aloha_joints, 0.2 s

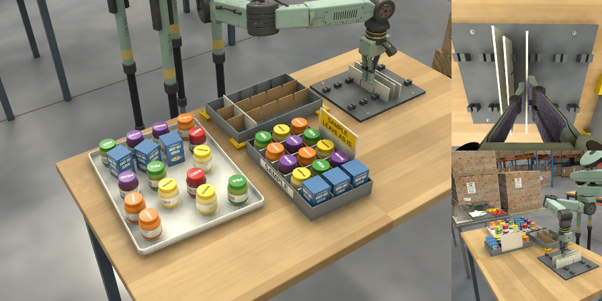R joints 31 105 -94 87 -75 87 74, 775 132 61, 0 0 -100, -31 -95 0, 2. Torso joints 603. Base. Camera 1416 -1319 1009, -52 58 -63, 77 64 -4
[0.533, 1.840, -1.635, 1.523, -1.304, 1.521, 1.290, 0.02, 0.603, 0.000, 0.000, 0.000]

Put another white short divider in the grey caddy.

[0.533, 1.857, -1.620, 1.514, -1.288, 1.538, 1.285, 0.00, 0.603, 0.000, 0.000, 0.000]
